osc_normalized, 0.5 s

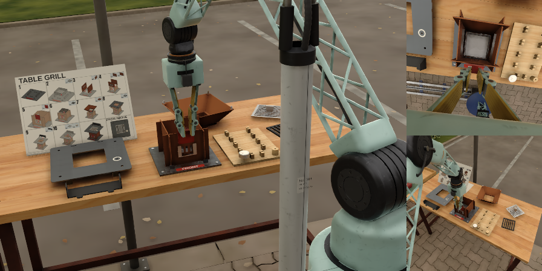R 785 222 141, 0 0 -100, 0 -100 0, 19. Camera -765 568 852, 88 -23 -42, -27 -96 -5

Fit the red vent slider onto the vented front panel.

[0.000, -0.004, -0.183, 0.000, 0.000, 0.000, 1.00]
